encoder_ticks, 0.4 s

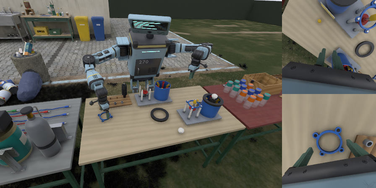R joints 97 67 -103 88 -95 65 -90, 465 -469 40, 0 0 -100, -92 -39 0, 110. L joints 123 65 -95 120 -82 94 85, 407 307 273, 0 0 -100, 50 -86 0, 23. Torso joints 462. Base. Camera 1294 -402 833, -77 22 -59, 24 97 4
3148,2808,879,3045,971,2792,1022,110,3448,2789,971,3417,1121,3113,3019,23,462,0,0,2048

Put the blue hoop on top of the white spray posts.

3133,2802,878,3032,973,2774,1014,110,3447,2787,971,3415,1119,3114,3020,23,461,0,0,2048
